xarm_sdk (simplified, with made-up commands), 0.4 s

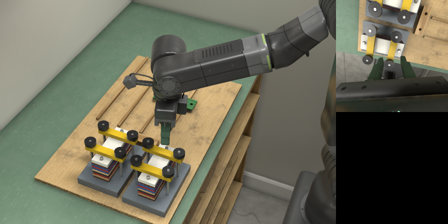R 488 119 175, 0 0 -100, 32 -95 0, 38. Base. Camera 153 911 1008, 29 -69 -66, -91 -41 3
arm.set_servo_cartesian([487.8, 119.3, 174.7, -180.0, 0.0, 18.7])
arm.set_gripper_position(294)
base.move(0.0, 0.0, 0.0)

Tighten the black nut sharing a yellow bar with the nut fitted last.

arm.set_servo_cartesian([505.1, 119.6, 176.6, -179.8, 0.0, 69.0])
